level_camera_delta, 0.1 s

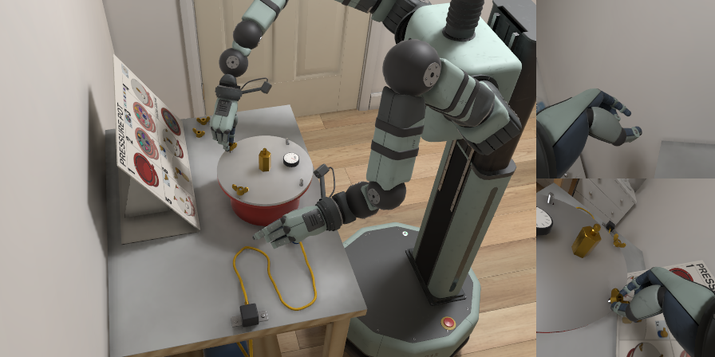R -100 960 1029, 2 100 -3, -32 -2 -95, 5, tips 13 27 104, 13 52 105, 5 37 54, -8 35 49. L -12 841 653, -82 57 3, 43 58 69, 13, tips 13 -21 104, 13 -58 105, 6 -37 62, -8 -34 55. Base. Camera 1101, 0 73 69, 100 0 0

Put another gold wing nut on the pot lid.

R501507500500500500495t501506498i501495499m500500500r500500500 L500500500500500500501t500500500i500500500m500500500r500500500 B500500500
